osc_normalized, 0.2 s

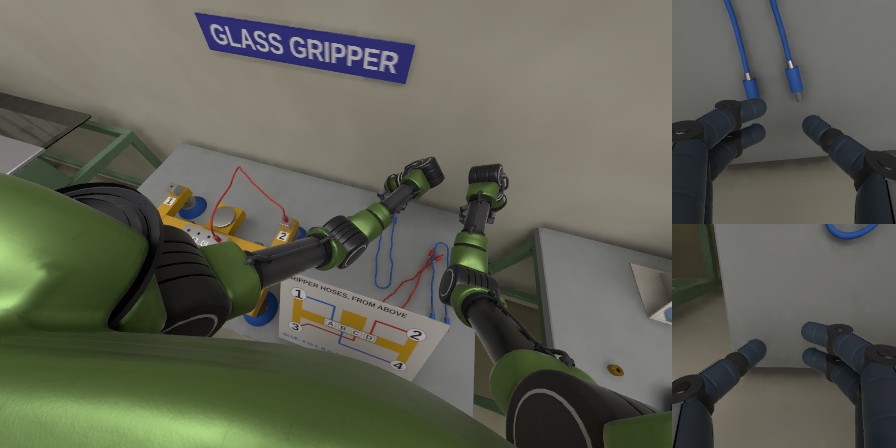R 665 -329 890, 0 0 -100, -11 99 0, 28, tips 0 -23 145, 12 22 146, -12 22 146. L 635 -27 889, 0 0 -100, 21 98 0, 28, tips 0 23 145, 12 -22 147, -12 -22 146. Base. Camera 98 19 1620, 47 16 -87, 31 -95 0

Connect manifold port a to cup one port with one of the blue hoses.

[0.000, 0.000, 0.000, 0.000, 0.000, 0.000, 0.56, 0.000, 0.000, 0.000, 0.000, 0.000, 0.000, 0.000, 0.000, 0.000, -0.031, 0.023, -0.077, 0.002, 0.001, 0.062, 0.56, 0.000, 0.000, 0.000, 0.000, 0.000, 0.000, 0.000, 0.000, 0.000, 0.000, 0.000, 0.000]
